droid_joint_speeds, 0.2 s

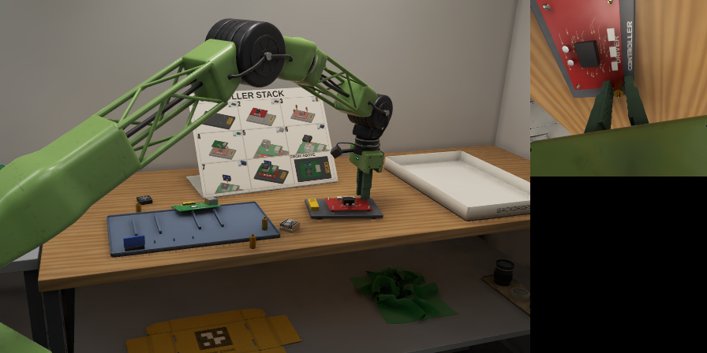R joints 12 60 58 0 62 29, 1086 -225 845, 0 0 -100, 66 75 -1, 21. Torso joints 580. Base. Camera -244 -797 1402, 78 52 -33, 56 -83 2

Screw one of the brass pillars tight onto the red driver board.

[0.00, 0.01, -0.03, 0.02, 0.05, -1.56, 0.80, 0.000, 0.000, 0.000, 0.00]
